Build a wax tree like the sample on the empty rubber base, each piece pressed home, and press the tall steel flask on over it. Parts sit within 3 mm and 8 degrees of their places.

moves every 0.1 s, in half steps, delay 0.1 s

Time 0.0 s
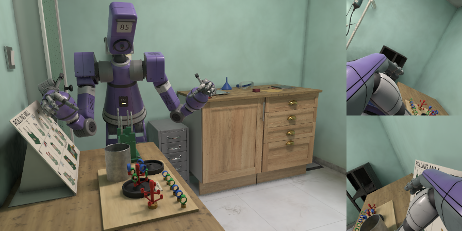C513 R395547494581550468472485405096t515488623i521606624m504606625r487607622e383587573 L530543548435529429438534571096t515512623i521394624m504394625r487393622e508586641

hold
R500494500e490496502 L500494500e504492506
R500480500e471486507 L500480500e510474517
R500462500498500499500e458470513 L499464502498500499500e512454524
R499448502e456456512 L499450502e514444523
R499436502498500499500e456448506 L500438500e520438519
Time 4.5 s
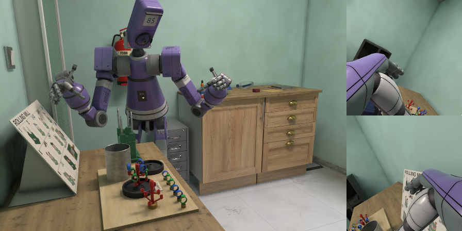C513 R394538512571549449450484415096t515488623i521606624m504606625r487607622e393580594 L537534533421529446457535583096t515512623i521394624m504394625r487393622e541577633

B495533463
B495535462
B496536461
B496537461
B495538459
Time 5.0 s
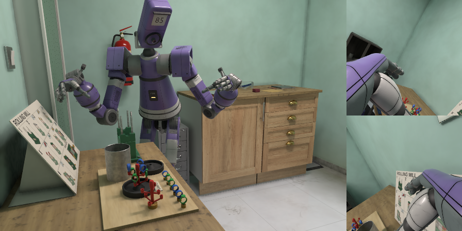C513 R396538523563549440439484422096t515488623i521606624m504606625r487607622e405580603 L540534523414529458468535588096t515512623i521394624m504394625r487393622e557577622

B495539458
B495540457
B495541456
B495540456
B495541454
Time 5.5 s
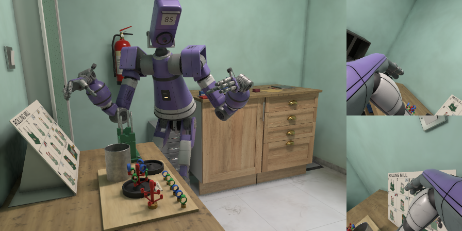C513 R399538534553549431428484433096t515488623i521606624m504606625r487607622e421580612 L542534512408529472483535592096t515512623i521394624m504394625r487393622e574577607

B495541455
B494542455
B494543454
B495543454
B495543454
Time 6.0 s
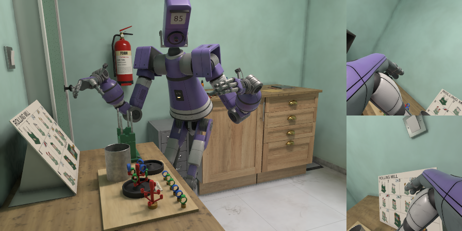C513 R404538546541549423417484446096t515488623i521606624m504606625r487607622e439580619 L541534500405529487498535594096t515512623i521394624m504394625r487393622e589577589

B495543454
B495542454
B495542454
B494542454
B494542454
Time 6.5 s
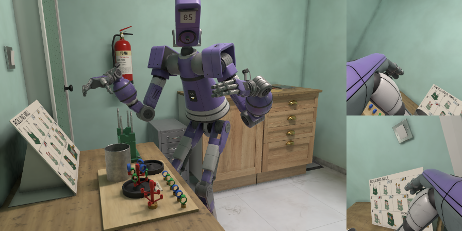C513 R411538556527549417409484461096t515488623i521606624m504606625r487607622e458580623 L539534488404529504514535593096t515512623i521394624m504394625r487393622e600577567

B495541456
B495540457
B495539458
B495539458
B495538458
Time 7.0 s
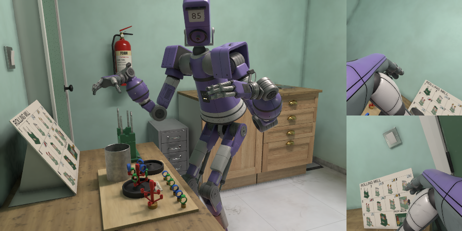C513 R420538565514549414404484476096t515488623i521606624m504606625r487607622e477580623 L534534477406529519529535589096t515512623i521394624m504394625r487393622e608577545

B495537460
B495536461
B496535463
B496535462
B496533464
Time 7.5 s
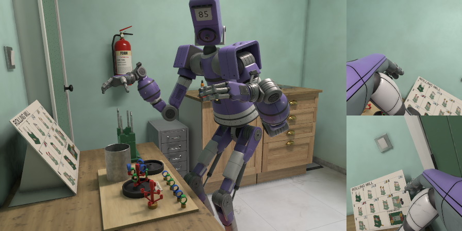C513 R429538572501549413402484490096t515488623i521606624m504606625r487607622e493580621 L529534468410529532541535584096t515512623i521394624m504394625r487393622e612577525

B495531466
B496530468
B496529468
B496527471
B496526472
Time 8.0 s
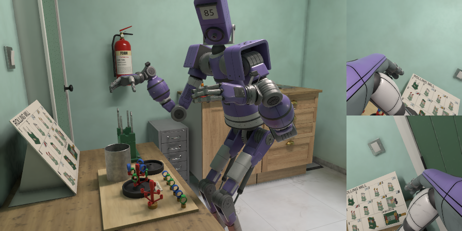C513 R437538576490549413401484502096t515488623i521606624m504606625r487607622e507580617 L524534461414529543551535578096t515512623i521394624m504394625r487393622e613577507

B497524474
B497522475
B497521477
B497519480
B497517482
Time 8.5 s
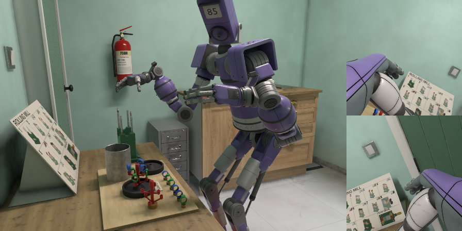C513 R443538579482549415402484511096t515488623i521606624m504606625r487607622e517580613 L519534457419529551558535573096t515512623i521394624m504394625r487393622e612577493

B498515483
B498514485
B498512487
B498510489
B499508491
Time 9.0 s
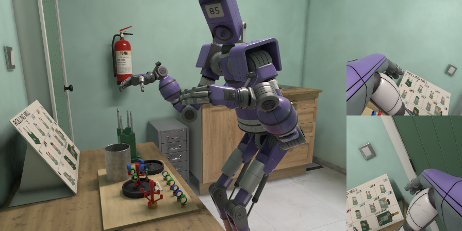C513 R447538580478549416403484516096t515488623i521606624m504606625r487607622e523580610 L517534454422529555562535570096t515512623i521394624m504394625r487393622e611577485

B499506494
B499504496
hold
hold
hold
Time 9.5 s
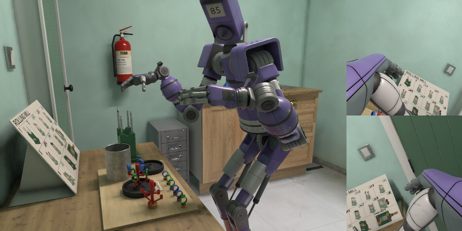C513 R448538581476549416403484518096t515488623i521606624m504606625r487607622e526580609 L516534453423529557563535569096t515512623i521394624m504394625r487393622e611577482

hold
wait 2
Lm500502500
Li498500500m500519499r500511501
Li496500500m500544485r500542494
Li495500500m502556462r502564467
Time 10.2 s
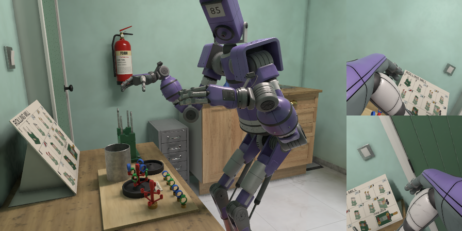C513 R448538581476549416403484518096t515488623i521606624m504606625r487607622e526580609 L516534453423529556563535569096t515512623i520394624m504405625r487400622e611577482

Lm502542456r503552448
Li498500500m502518468r503525455
Lm501504486r501503475
Lm500501494r500500492
Li500501500m500500496r500499496
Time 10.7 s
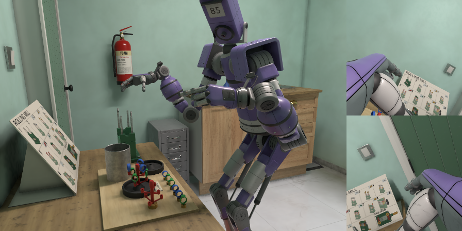C513 R448538581476549416403484518096t515488623i521606624m504606625r487607622e526580609 L516534453423529556563535569072t515512623i516395624m506456578r490460569e611577482

L495502496495502496500t500494501i500506501m500500497
L486506488483504490500t500489501i500511501
L476512478471506484500t500488501i500515501
L472518471462508478500t500487500i500514500
L468520469457510475500t500487500i500513500
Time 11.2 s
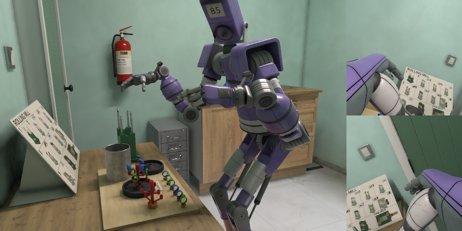C513 R448538581476549416403484518096t515488623i521606624m504606625r487607622e526580609 L512536450427543554569539561053t515501624i516409625m506456575r490460566e610574476

L464520467454510471500t499487500i499513500
L462520465454510471500t500487500i500513500
L464520467453510473500t500488500i500505500
L463522470454510474500i500505500
L460522469453510473500t500499500i500504500m500500499r500500499
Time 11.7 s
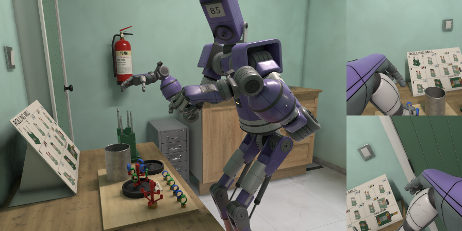C513 R448538581476549416403484518096t515488623i521606624m504606625r487607622e526580609 L504543441447578534584541536026t515482624i515425625m506456575r490460566e607559458

L460524469453508473500t500501500i500502500r499500500
L462524468453508473500t500501500i500501500
L464524472454510474500t500494499i500505499m500500499r500500499
L463524470454510474500t500498500i499500500m500500501r501500500e465440469
L463526470454510474500t500497500i500503500m500500501e452456478
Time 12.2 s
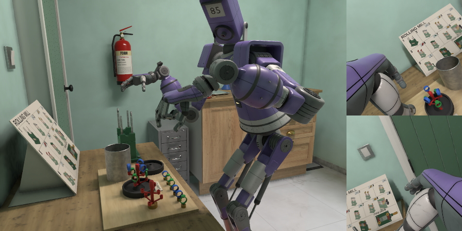C513 R448538581476549416403484518096t515488623i521606624m504606625r487607622e526580609 L495550431471596500595528513020t515479624i515430625m506456573r490460565e601540445

L463528470454510474500t500501500i500497500r500500501e442482488
L462534471454510474500
L462542471453510473500t500501500i500498500
L468548476461510477500
L477560485471508484500
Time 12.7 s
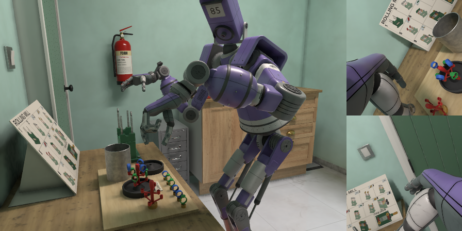C513 R448538581476549416403484518096t515488623i521606624m504606625r487607622e525581609 L486559421493592462600506497022t515479624i515428625m506456574r490460566e585536442

L489562491484504492500
L496554498
L500534500
L501514502
hold
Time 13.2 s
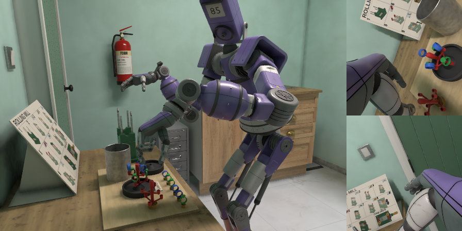C513 R448538581476549416403484518096t515488623i521606624m504606625r487607622e525581609 L484571419497588453600500494022t515479624i515427625m506456574r490460566e581541445

L500500500
hold
L498518497t500495500i500504500
L496548491
L497560485497500500500i500504500
L499550481t500496500i500504500
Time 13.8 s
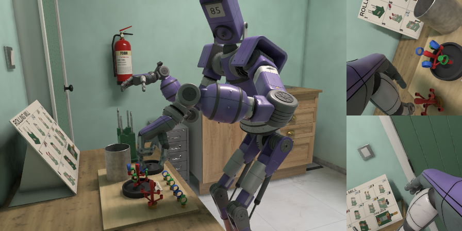C513 R448538581476549416403484518096t515488623i521606624m504606625r487607622e526581609 L483576419497589454600500494017t515476624i515430625m506456574r490460566e581543445

L498534484i500504500
L499526486t500497500i500504500
L500520490t500497500i500504500
Lt500496500i500504500
Li500504500
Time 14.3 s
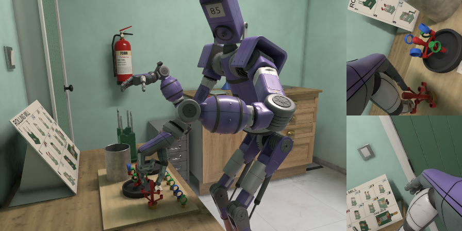C513 R448538581476549416403484518096t515488623i521606624m504606625r487607622e526581609 L483585415497588452600500494010t515471624i516435625m506456574r490460566e581546447

Lt500496500i500505500
Lt500496500i500505500
Lt500496500i501505500
Lt499500500i500501500
Lt500496498i500505498m500500499r500500499
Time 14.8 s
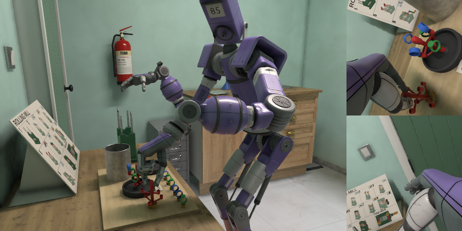C513 R448538581476549416403484518096t515488623i521606624m504606625r487607622e526581609 L483586415497588452600500494003t515467624i516441626m506456574r490460566e581546447

Lt501492497i501508497m500500497r500500497
hold
Lt501491498i501507498m500500497r500500497
Lt501492498m500500497r500500497
Lm500500497
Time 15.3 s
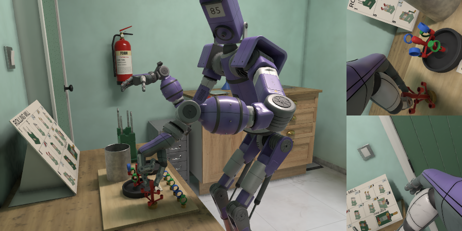C513 R448538581476549416403484518096t515488623i521606624m504606625r487607622e526581609 L483586415497588452600500494001t515466624i516442625m506456571r490459563e581546447

L500494500i501508497m500500497r500500497
L500484500
L500468500m500500497r500499497
L501452502
L514448522
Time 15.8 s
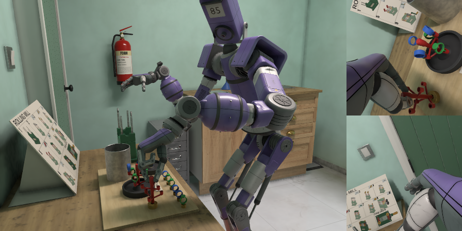C513 R448538581476549416403484518096t515488623i521606624m504606625r487607622e526581609 L483581415497588452600500494001t515466624i516442625m506456567r490459558e581545446

L531454552m500500497r500499498
L542472578502500499500
L542488595
L523500602m500499498r500499499
L498502606
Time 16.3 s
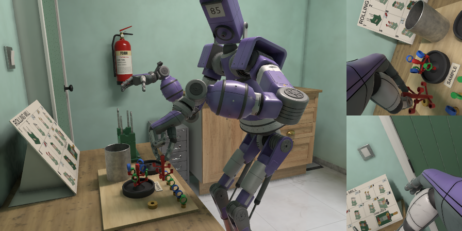C513 R448538581476549416403484518096t515488623i521606624m504606625r487607622e526581609 L491573432497588453600500494001t515466624i516442625m507456564r490458556e589540444

L473502606
L458500602
L450500601
L449502597
L455506595
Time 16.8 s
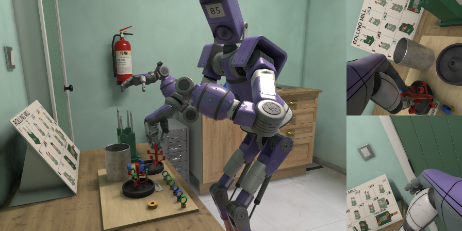C513 R448538581476549416403484518096t515488623i521606624m504606625r487607622e525581609 L483573459497588453600500494002t515466624i516442625m507455562r490457556e576551451

L466510592
L481518569
L492526543
L499524518
hold
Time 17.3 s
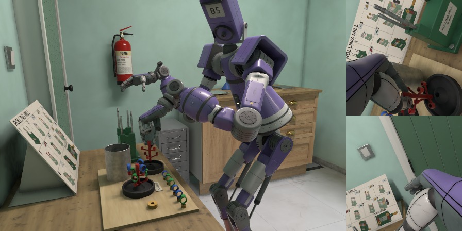C513 R448538581476549416403484518096t515488623i521606624m504606625r487607622e525581609 L476577477497588453600500494002t515466624i516442625m507455562r490457556e562559461

L500502500
hold
hold
L500506503500496500500
L496512505498494501500
L496514505498494501500
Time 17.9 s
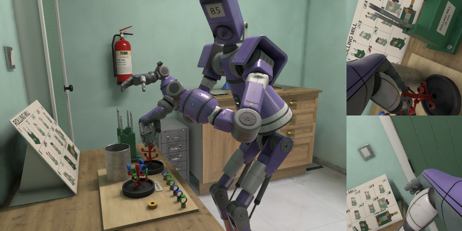C513 R448538581476549416403484518096t515488623i521606624m504606625r487607622e526581609 L476579478498588453600500496002t515466624i516442625m507455562r490457556e562560462

L497512502
L500510500
L500510500
L500510500
L500508500
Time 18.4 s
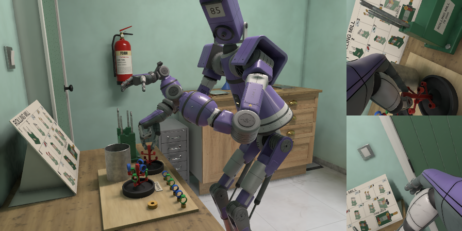C513 R448538581476549416403484518096t515488623i521606624m504606625r487607622e526581609 L476582478499588452600500498002t515466624i516442625m507455562r490457556e561562463

L500506500
hold
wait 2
L500500500t501495499i501505499
L500502500t500499500i500501500
Lt500501500i500499500
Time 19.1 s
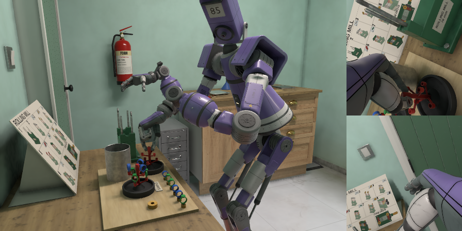C513 R448538581476549416403484518096t515488623i521606624m504606625r487607622e526581609 L476583478499588452600500498002t515466624i516442625m507455562r490457556e562562463

L500500500502500499500t500501500i500499500
L499494498508500497500t500502500i500498500e497490492
L499486498516498495500t500502500i499497500
L498478494525498494500t500505500i499494500m500500502r500501502
L496476495531498492500t500504500m500503504r500502506
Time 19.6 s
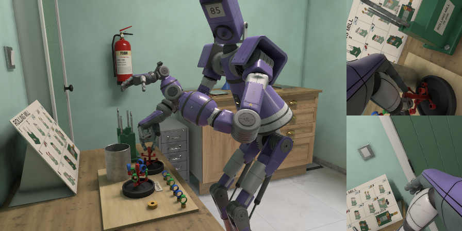C513 R448538581476549416403484518096t515488623i521606624m504606625r487607622e526580609 L476582478501590457600499498006t515468624i516440626m507455562r490457556e561561462

L490480493536498491500m500501505r500503507
L482488493537498490500i500498500m500501508r500502506
L479496491536498491500r500501505
L477498489534498492500
L481500491528498494500m500500502
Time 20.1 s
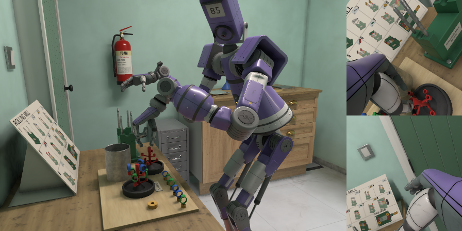C513 R448538581476549416403484518096t515488623i521606624m504606625r487607622e526581609 L473578477509599487600491498012t515472624i515434626m507457571r490460564e558558462

L486500495519500496500m499500502
L493504498510500497500
L497508500
L500512500
L500516500500500500500
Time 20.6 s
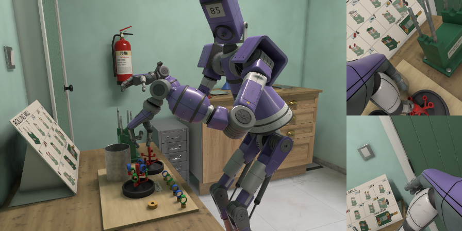C513 R448538581476549416403484518096t515488623i521606624m504606625r487607622e526581609 L470579477512599503599488497012t515472624i515433626m506457573r490460566e555557463

L500520500m500500501
L500526500
L503526500
hold
L503524500
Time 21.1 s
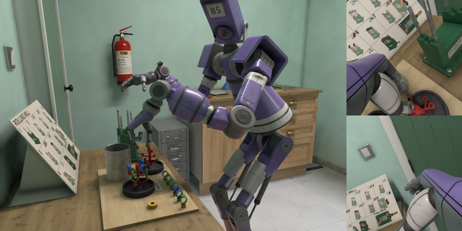C513 R449538581476549416403484518096t515488623i521606624m504606625r487607622e526580609 L469580477512599503599488497013t515474624i515433626m506457574r490460566e555558463

hold
hold
L503504500t500500501i500499500
L506484495498498501500
L521474475486490505500
L540474453472480506500t500501500
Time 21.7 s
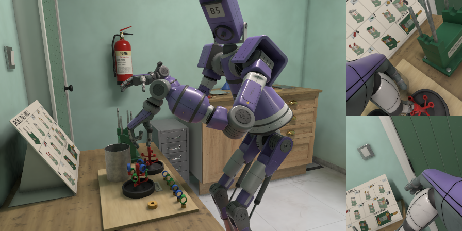C513 R448538581476549416403484518096t515488623i521606624m504606625r487607622e526581609 L470578476513599502599487499014t515473625i515432626m506457574r490460566e555557463

L555492440463476507500
L560508434460474507500
L556526434466478505500
L550536439474482504500
L543544447482486503500
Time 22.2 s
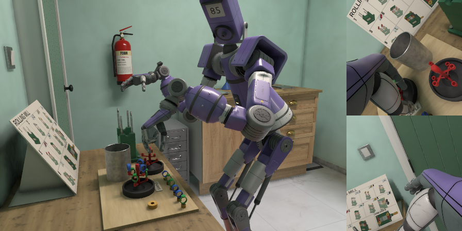C513 R448538581476549416403484518096t515488623i521606624m504606625r487607622e526580609 L484579459510596474598496522014t515474625i515432626m506457574r490460566e569556456

L539548455488490501500
L530542463490494500500
L521530475
L511516487
hold
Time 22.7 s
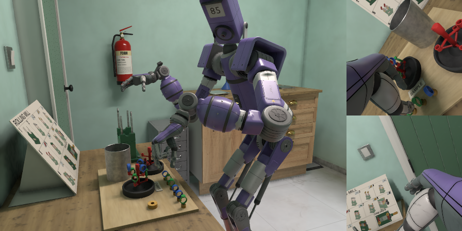C513 R448538581476549416403484518096t515488623i521606624m504606625r487607622e526580609 L493589448510593466596500528014t515474625i515432626m506457574r490460566e582557453

hold
hold
L503516498498496501500t500493500i500506500
L506530495
L505532494i500506500
L502522493t500494500i500506500
